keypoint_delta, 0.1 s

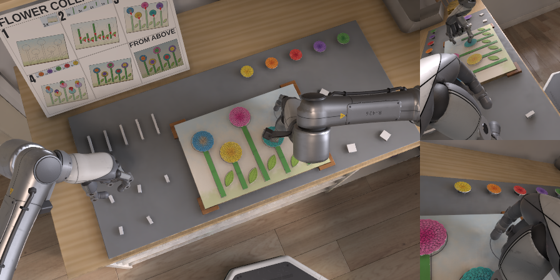R 167 1044 397, -28 96 6, 23 0 97, 39, tips 13 13 129, 16 90 131, 7 47 80, -11 43 71. L -220 940 186, 12 96 -26, -91 0 -41, 9, tips 17 -33 122, 18 -69 124, 7 -47 80, -11 -43 71. Base. Camera 1089, 0 95 31, 100 0 0

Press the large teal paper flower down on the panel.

R500504500499501496501500505t500499500i500499499m500500500r500500500 L500500501496501498504501501t500499500i500500500m500499500r500500500 B500500500
